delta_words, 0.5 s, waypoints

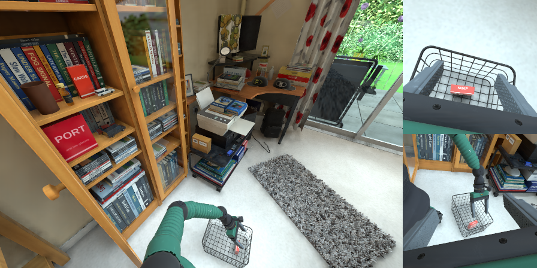R 332 675 47, -50 50 71, 57 -42 70, 110. L 252 1104 382, 55 81 -20, -34 0 -94, 88. Base. Head 52 37. Camera 1317, 0 61 79, 100 0 0

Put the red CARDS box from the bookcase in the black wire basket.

R up 1 L left 28 up 134 away 120 tipaway 10 ccw 24 tipright 5 B500500500
